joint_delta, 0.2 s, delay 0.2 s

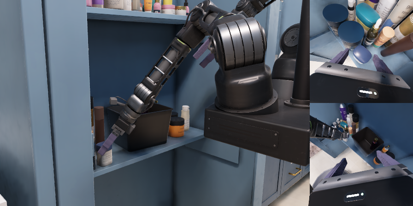R joints 9 -18 9 144 23 23 100, 430 -135 396, 52 39 -76, 77 -61 21, 110. L joints -47 84 -53 106 142 3 111, 579 238 73, 44 39 -81, 66 -75 0, 88. Torso joints 535. Camera -319 839 476, 70 -68 -21, -69 -72 1

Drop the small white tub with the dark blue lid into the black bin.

L500500501499500498500460
